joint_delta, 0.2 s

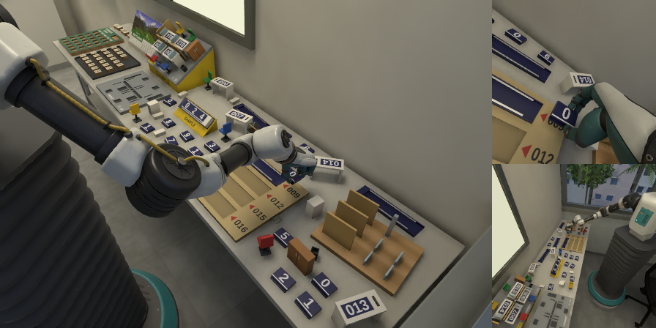R joints -13 51 75 26 -37 47, 350 -640 86, 3 -1 -100, 76 -65 3, 29, tips 15 26 124, 24 70 125, 7 71 125, -10 43 56, -22 42 51. Torso joints 458. Base. Camera -336 -667 754, 71 18 -68, 23 -97 -1

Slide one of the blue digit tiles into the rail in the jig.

R557441418488540418485t503521493i499489497m499488495r500499500l500500500
